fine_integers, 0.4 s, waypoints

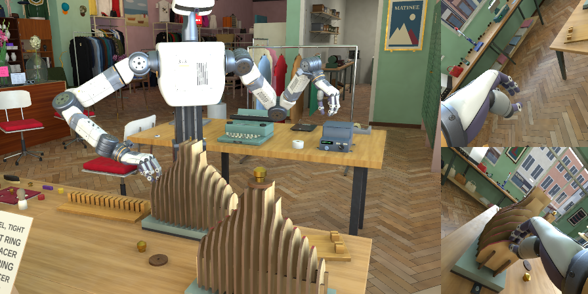R 457 -200 164, 29 41 -87, 48 72 50, 3, tips 15 42 124, 23 60 126, 4 59 125, -10 40 66, -21 39 59. L 285 546 346, 0 0 -100, -88 -47 0, 23, tips 15 -28 124, 23 -66 126, 6 -66 125, -10 -40 66, -22 -39 60. Base. Camera 1807 -250 637, -94 20 -26, 21 98 -1
45743,-20021,16368,8394,27624,7352,303,1453,4174,12382,2264,6029,12567,438,5926,12506,-973,4001,6588,-2111,3878,5923,28466,54630,34628,-26866,16208,14,2270,1476,-2795,12450,2340,-6560,12568,608,-6571,12506,-1000,-4020,6590,-2157,-3931,5999,0,0,0

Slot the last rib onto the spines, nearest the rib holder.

45677,-20143,16982,8396,27685,7270,288,1451,4069,12386,2275,6139,12573,436,6041,12526,-978,4010,6583,-2087,3877,5907,28438,54642,34606,-26863,16207,4,2286,1484,-2700,12456,2274,-6573,12565,611,-6576,12503,-1048,-3981,6672,-2135,-3931,6013,0,-2,2
